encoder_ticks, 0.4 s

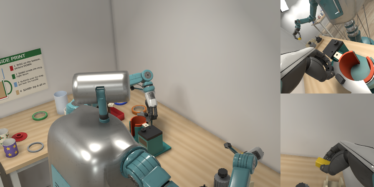R joints 25 61 -9 115 61 -52 55, 537 -301 242, 29 59 -76, 95 -25 17, 19, tips 16 29 124, 20 63 125, 4 62 125. L joints 84 45 -74 57 116 -94 -95, 524 317 162, 0 0 -100, 29 96 1, 20, tips 17 -29 124, 24 -64 125, 6 -64 125. Torso joints 325. Base. Camera -453 -963 1172, 51 72 -47, 80 -60 -5
2334,2739,1944,3359,2741,1458,2676,19,16,29,124,20,63,125,4,62,125,3001,2559,1201,2693,3362,978,972,20,17,-29,124,24,-64,125,6,-64,125,325,0,0,2048

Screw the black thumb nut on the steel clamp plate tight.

2334,2739,1944,3358,2742,1458,2675,4,16,45,119,20,53,122,5,56,123,3003,2557,1201,2691,3362,978,973,6,15,-32,123,24,-62,124,6,-62,124,325,0,0,2048
